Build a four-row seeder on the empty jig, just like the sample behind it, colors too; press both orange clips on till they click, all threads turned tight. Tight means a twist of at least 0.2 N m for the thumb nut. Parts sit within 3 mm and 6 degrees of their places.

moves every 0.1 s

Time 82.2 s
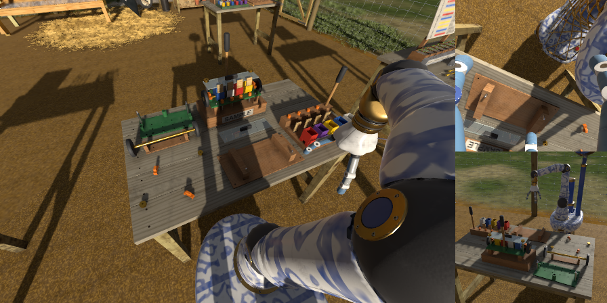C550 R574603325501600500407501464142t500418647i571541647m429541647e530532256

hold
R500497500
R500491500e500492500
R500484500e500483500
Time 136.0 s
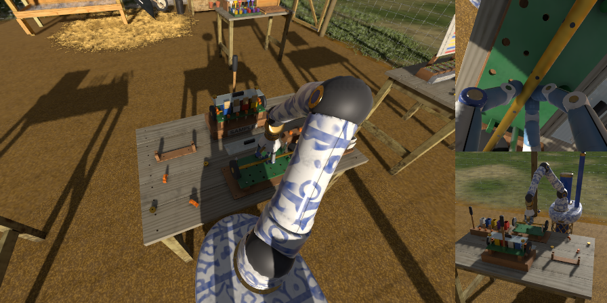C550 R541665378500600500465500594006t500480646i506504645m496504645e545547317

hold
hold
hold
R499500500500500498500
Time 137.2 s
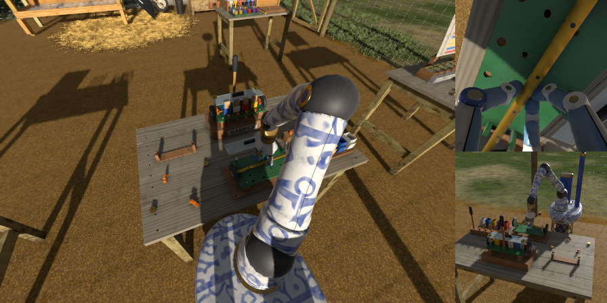C550 R541670378507600502465500593006t500481646i506504645m496504645e542548321

R500503499
R500503500
R500503500
R500504500
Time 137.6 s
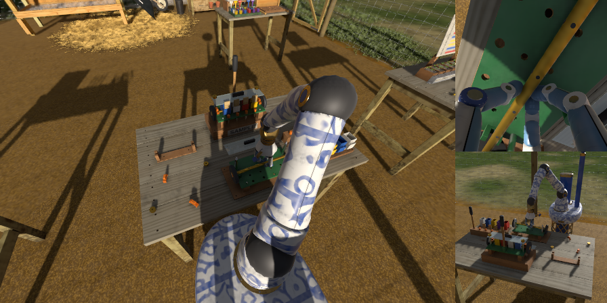C550 R541672378507600502465500594006t500481646i506504645m496504645e542549322

R500504500
R500503500
R500503499
R499503499
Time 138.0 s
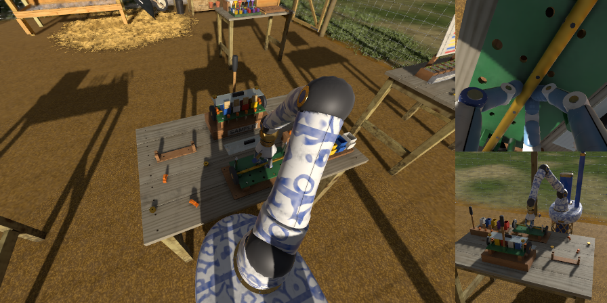C550 R541674378507600502465500594006t500481646i506504645m496504645e542550323

R499504500
R500503500
hold
hold
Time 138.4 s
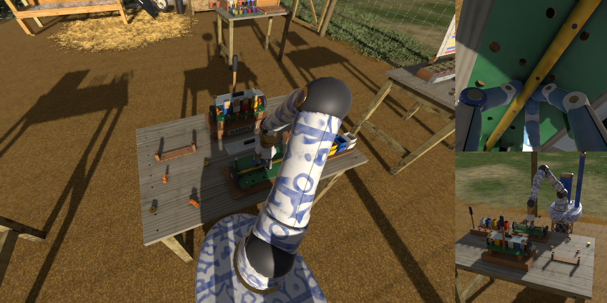C550 R541676378507600502465500593006t500481646i506504645m496504645e542551324

R500501500t500515493i485491489m516490488
Rt500504499i496498498m504497498
Rt500499500i501500500m499500500
R500499500t500498500i501500500m499500500
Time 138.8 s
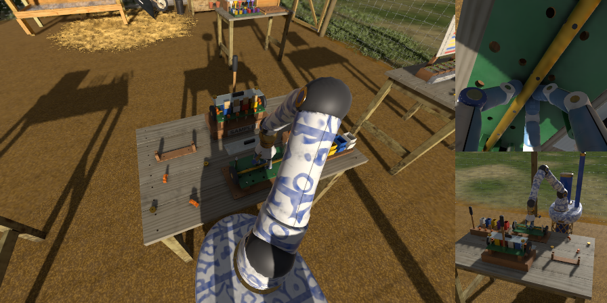C550 R541676379507600502465500594009t500479647i507506645m494505646e542551325

R500490499t500498500i501500500m499500500
R498479498501502500500t500501499i499499499m501499499
R490473491501507499500t500498499i502501499m498501499
R480474485500513498500t500494500i510506501m489506500
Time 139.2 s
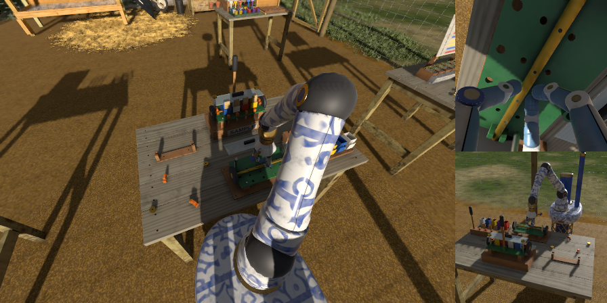C550 R538668376508600503471500596012t500477646i509506645m493505646e540547320

R469477478500515497500t500494500i512506501m487507500
R461480473500515498500t500498501i510505502m488506501
R456483471501515498500t500502500i506503501
R454486472501514498500t500503500
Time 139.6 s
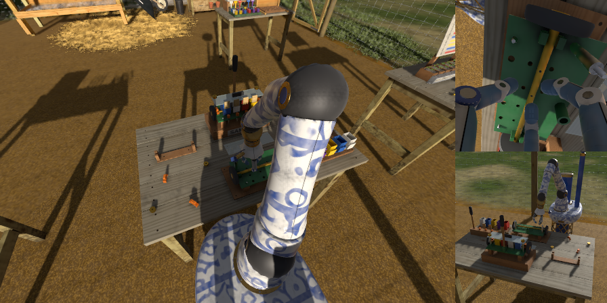C550 R521659366512599503493498600032t500474647i520511646m480512646e528539310

R452491473500514498500
R451497475500514498500e481496492
R451504477501514498500e482500500
R451511478501514498500
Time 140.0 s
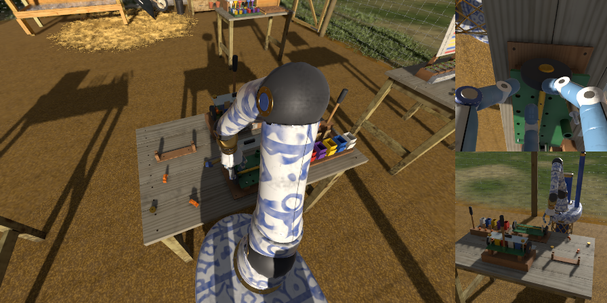C550 R501659355516599501513497599032t500476647i521512647m480512646e518536306

R452517478501514499500
R454520480501513499500
R455522481502512499500
R454524481502513498500
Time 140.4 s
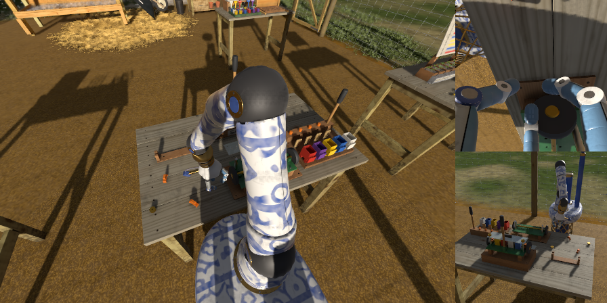C550 R481668347518598500531494595032t500476647i521512647m480512646e507540312

R454524481502513498500
R456523482502512499500
R462521483502510500500
R469518486501509499500
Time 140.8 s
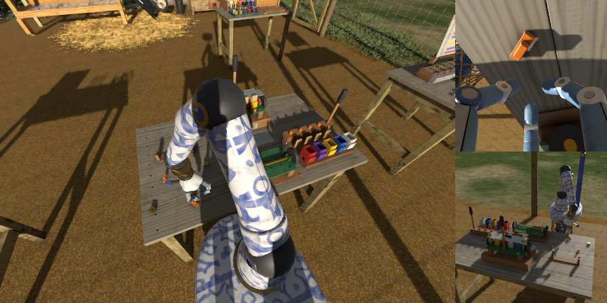C550 R464678340521598499546491588032t500476647i521512647m480512646e492548317

R476513490501507499500e481513506
R482510493501505500500
R490505496
R496502498
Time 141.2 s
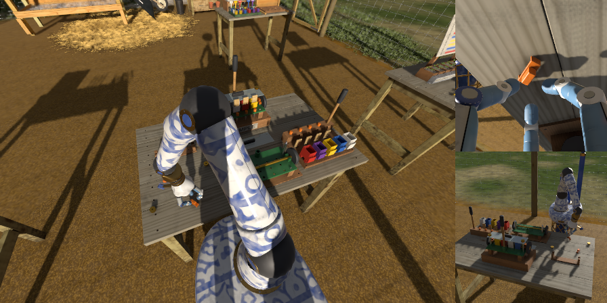C550 R457681337522598499551489585032t500476647i521512647m480512646e485552319

hold
hold
R501508500
R500516500t500503500i498499500m502498500
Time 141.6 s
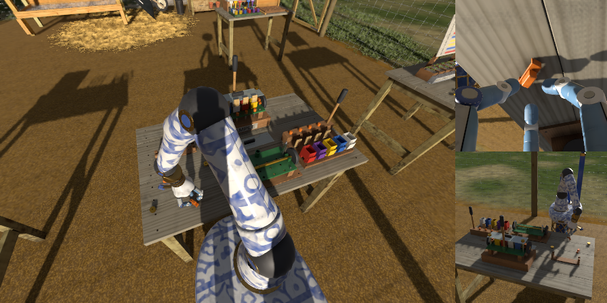C550 R457684337521598499551490585032t500476647i521512647m480512646e485553319

R500519500501501500500t500505500i496497500m504497500
R500516500t500505500
R500509500t500505500i496497500m504498500
Rt500505500i496498500m504498500
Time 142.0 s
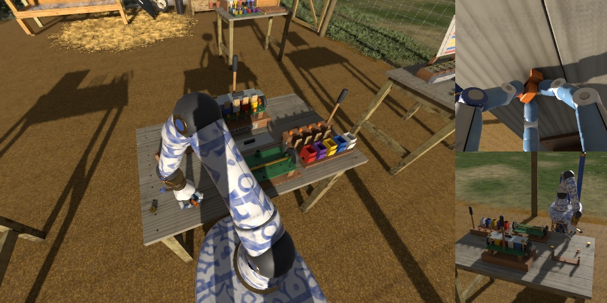C550 R457689337522598499552489585021t500482647i516509647m484509647e481557321

Rt500505500i496498500m504498500
Rt500500499i495498500m504497500
Rt500499500i495497500m500499500
Rt500504499i496497498m504497498
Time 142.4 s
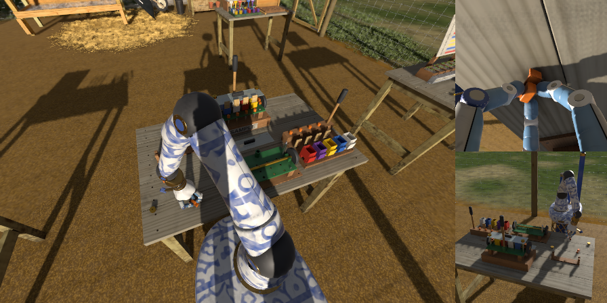C550 R457689337521598500552489585017t500482647i512508647m486508647e481557321

Rt500513495i490494494m512493493
Rt500519491i484490489m519489488
Rt500519490i483489488m520487487
Rt500519490i486487489m517486488
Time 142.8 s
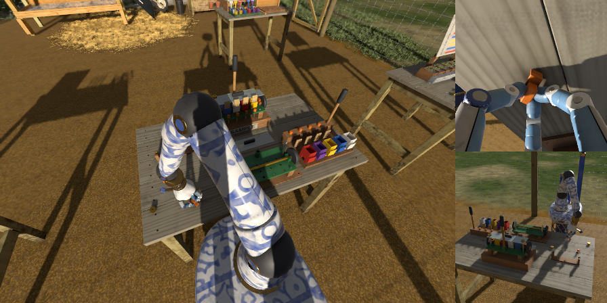C550 R457689337521598500552489585008t500485646i506508644m493508644e481557321

R501498500499498501500t500516492i493488493m508488493
R503489501499493502500t500513494i497489495m504489496
R506479503498486504500i497488495
R513472508496475507500t500515492i496488495m505488495
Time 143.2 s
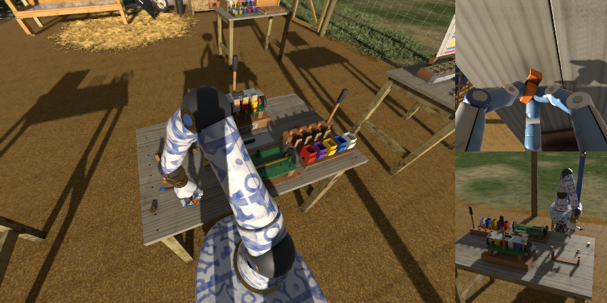C550 R459683338517599500539493592008t500484647i507508644m493507644e486553320

R521469513495466510500t500518490i494486493m507487493
R528468518496462511500t500520489i493485492m508486492
R533468521498462511500t500519490i492484491m509485491
R536470523500462511500e563484489
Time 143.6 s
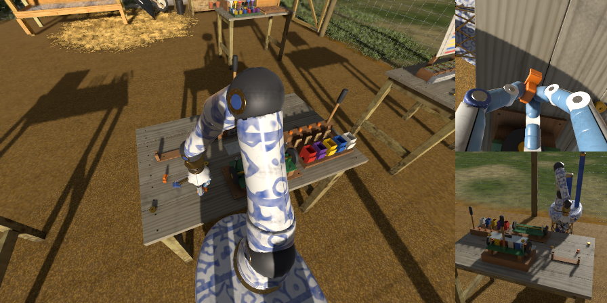C550 R470670346501600502486498599008t500484647i507507644m493507644e508543317

R539471523501461511500i493484492m508485492
R540473522502461510500
R540475521504461510500
R541479519506461511500t500520489i494483492m507485492e561504485
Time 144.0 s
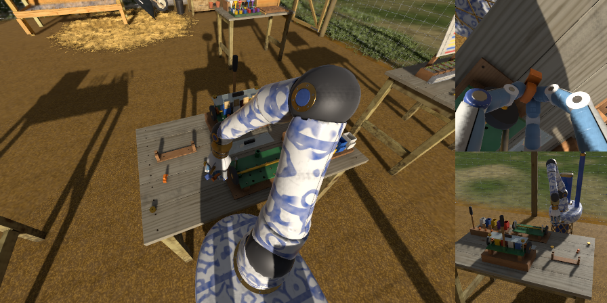C550 R487658355485599503436487576008t500484647i507507644m493507644e532539310

R542482517507461511500e567512487
R541488515509462511500i495483492m506485493e569521489
R538494514511462511500e569530490
R534502513513463510500e567538492
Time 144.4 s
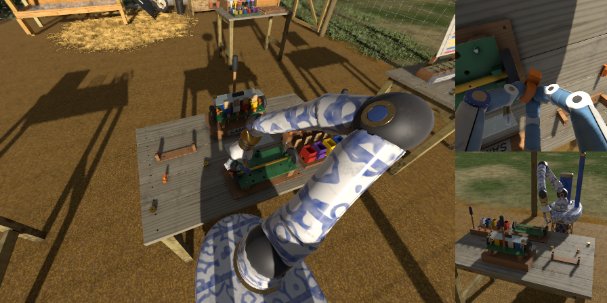C550 R503654361468595504410468528008t500484647i507507644m493507644e560547305

R530508511514464510500i496483493m505485494e562545494
R521514509514466509500
R512518508514470508500m504484493
R505517506512477507500
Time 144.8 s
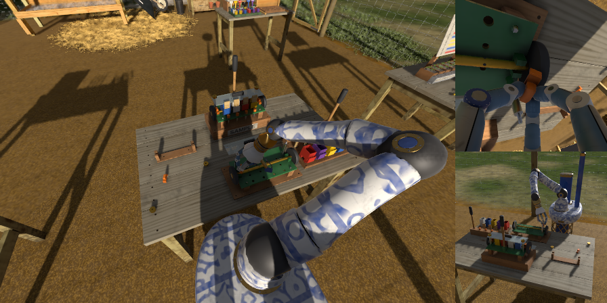C550 R510660364454589505413456478008t500484647i507507644m493506644e582566303

R502513503509484505500
R500507501505492502500
hold
Rt500519490i499486496m502487496
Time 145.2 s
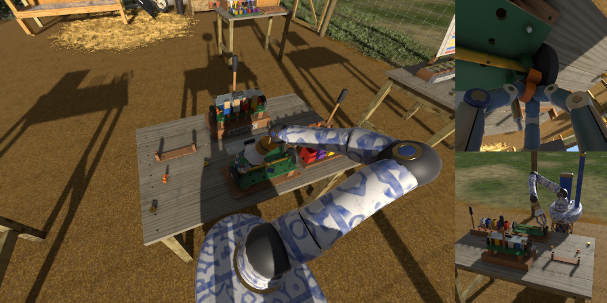C550 R511663365451587505417455467008t500484647i507507644m493506644e587574304

Rt500517491i501489497m500490497
hold
R500502499501502500500
R499504499502504501500
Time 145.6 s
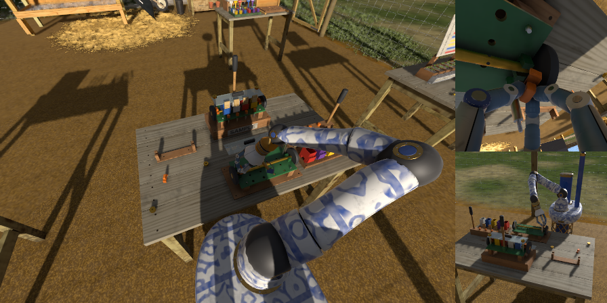C550 R510663364451587507417455468008t500484647i507507644m492507645e587573304

R498505499502505501500
R498505499502504501500
R499505499501503501500
R500505500
